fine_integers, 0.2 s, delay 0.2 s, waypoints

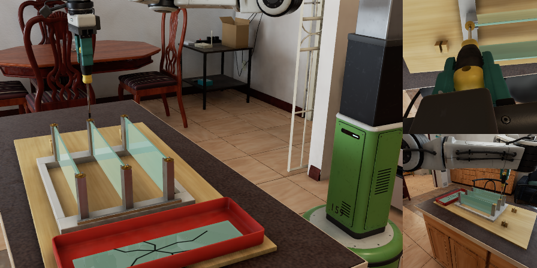R 871 -117 308, -2 -1 -100, -9 100 0, 31. Base. Camera 1110 1123 551, -40 -85 -35, -90 43 1
87140,-11741,30789,1385,-31226,69,3128,0,0,0

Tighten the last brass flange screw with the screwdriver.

87129,-11751,30082,-4818,-30886,14,2185,45,-12,4
